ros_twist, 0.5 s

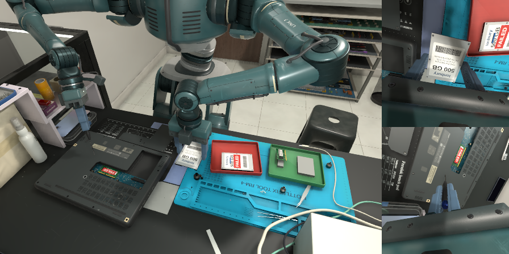R 414 -197 129, 33 26 -91, 73 55 42, 10. L 371 143 82, -1 1 -100, 2 100 1, 69. Base. Camera 824 327 625, -69 -28 -67, -35 94 -3

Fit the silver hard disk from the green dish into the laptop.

right_twist: {linear: {x: 0.000, y: 0.000, z: 0.000}, angular: {x: 0.00, y: 0.00, z: 0.00}}
right_gripper: {position: 0.000}
left_twist: {linear: {x: 0.078, y: -0.202, z: -0.028}, angular: {x: 0.01, y: 0.01, z: -0.02}}
left_gripper: {position: 0.063}
cmd_vel: {linear: {x: 0.000, y: 0.000}, angular: {z: 0.000}}
